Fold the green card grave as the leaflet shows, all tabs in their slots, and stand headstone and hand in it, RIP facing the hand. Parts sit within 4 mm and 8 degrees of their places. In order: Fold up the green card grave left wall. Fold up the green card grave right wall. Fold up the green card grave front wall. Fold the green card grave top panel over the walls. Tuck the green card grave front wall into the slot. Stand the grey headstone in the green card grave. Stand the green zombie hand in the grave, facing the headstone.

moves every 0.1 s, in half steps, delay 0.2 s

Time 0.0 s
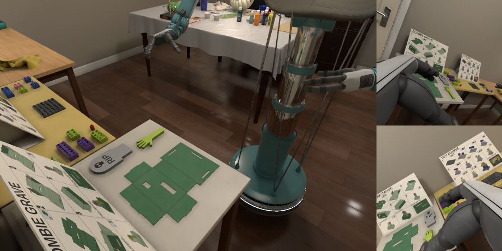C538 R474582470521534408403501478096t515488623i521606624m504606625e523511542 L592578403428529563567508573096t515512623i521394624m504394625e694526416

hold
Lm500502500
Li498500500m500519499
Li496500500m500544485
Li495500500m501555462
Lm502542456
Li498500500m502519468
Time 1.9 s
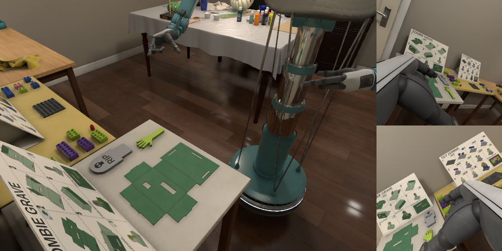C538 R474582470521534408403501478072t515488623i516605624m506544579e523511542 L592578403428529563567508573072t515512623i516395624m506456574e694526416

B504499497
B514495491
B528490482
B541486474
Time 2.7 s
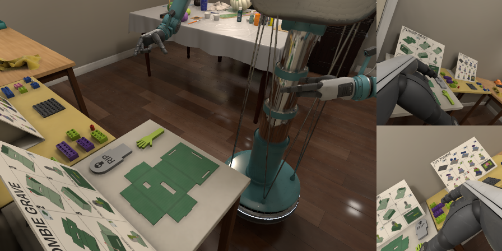C538 R456582469512534407401501488072t515488623i516605624m506544574e511511536 L567578390435529570575508566072t515512623i516395624m506456574e669526393

B544484471
B534488477
B521493486
B508497495
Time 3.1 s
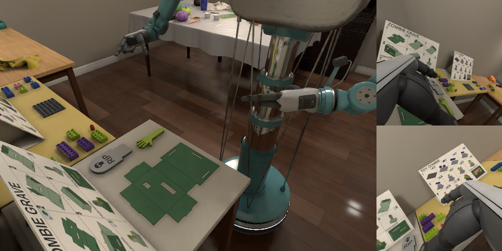C538 R439583470503534406400501497072t515488623i516605624m506544574e501511531 L542578381442529576580508559072t515512623i516395624m506456574e645526375

hold
hold
hold
hold
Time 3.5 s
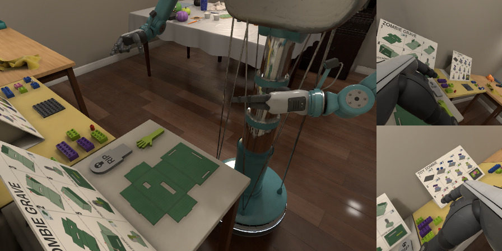C538 R439582470502534406400501498072t515488623i516605624m506544574e500511531 L541578381442529576581508558072t515512623i516395624m506456574e643526373

hold
hold
R503498499
R505496485502494505500t500506501i499494501 L494496499494502499500t500494501i499506501
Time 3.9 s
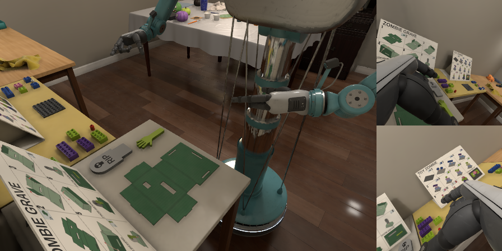C538 R438582470502534406400501498072t515488623i516605624m506544574e500511531 L541578381442529576581508558072t515512623i516395624m506456574e643526373

R509490469505486512500t500511501i499489501 L488492497487504500500t500489501i499511501
R515484452508478515500t500512501i500489501 L480488495479506501500t500488501i500511501
R520480441509474518500t500511499i500488495 L476484495475508501500t500487500i500512500
R523480435510470520500t500511494i500487488 L474480494470510501500t500492501i500508501
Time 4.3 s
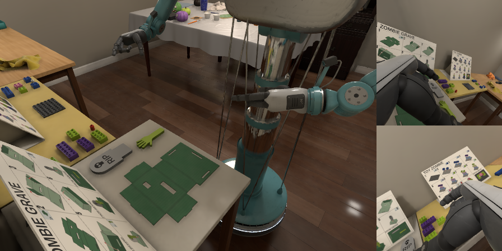C538 R441581464508537408401494489057t515498624i515595625m506544574e499511531 L539577380444536575582513555057t515502624i515405625m506456574e642525371

R524478434511470523500t500513486i501486483 L472478493469510500500t500498500i500502500
R524478434511470523500t501511484i501491487 L470480494469510500500t500497500i500502500
R524478434511470523500t500504491i501497494 L470480494468512502500t500487500i501512500m500500498
R524478434512470521500t500502495i500502500 L471480495466512501500t500499500i500501500m500500501
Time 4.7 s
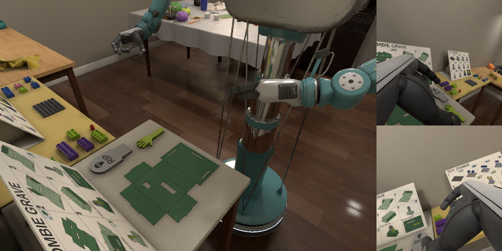C538 R446577451520547414407481467032t516513613i516578609m506544574e495509530 L533573379449551569586525545047t515495625i515411625m506456574e640522365

R524478434512470521500t500503498i500498499m500500499 L471480495467510499500t500501500m500500501
R525478432510470520500t500501498i500499499m500499500 L470480494469510500500m500500501
R525478432510470520500t500501500i500499500m500499500 L470480494469512500500
R525478432509470522500t500501499i500501500m500500501 L471478495468512502500
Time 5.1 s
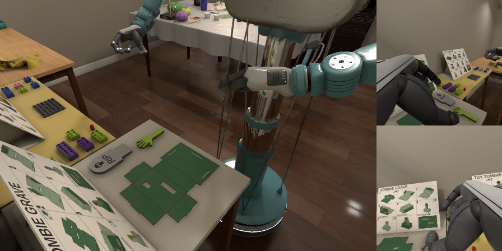C538 R451573437530557424421470447029t516516608i516576607m506543574e489507527 L527569377454566559589534531043t515493625i515413626m506456575e635517357

R524478434511470523500t500501499 L471480495468510502500
R526478433512470521500m500501500 L470480497469510500500
R526476433512470521500 L470480497467510499500
R525476432510470520500 L470480497466510501500
